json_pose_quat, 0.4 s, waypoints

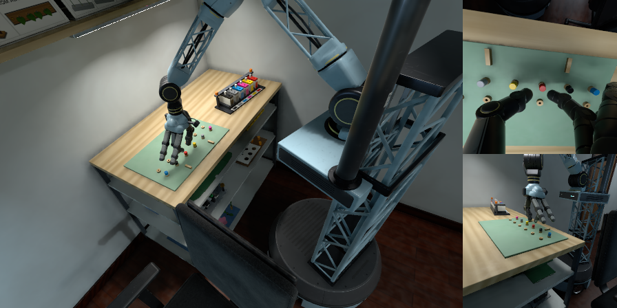R 568 414 888, -3 5 -100, -42 91 6, 27, tips 0 -26 176, 30 122 159, 0 24 178, -30 120 161. Base. Camera -237 684 1606, 60 -38 -70, -61 -79 -9
{"arm": {"position": [0.568, 0.414, 0.888], "rotation": [0.008, 0.214, -0.976, -0.029], "gripper": 0.027, "thumb": [0.000, -0.026, 0.176], "index": [0.030, 0.122, 0.159], "middle": [0.000, 0.024, 0.178], "ring": [-0.030, 0.120, 0.161]}, "base": [0.000, 0.000, 0.000]}

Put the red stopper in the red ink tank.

{"arm": {"position": [0.564, 0.423, 0.879], "rotation": [0.008, 0.247, -0.969, -0.031], "index": [0.030, 0.126, 0.156], "ring": [-0.030, 0.124, 0.157]}}
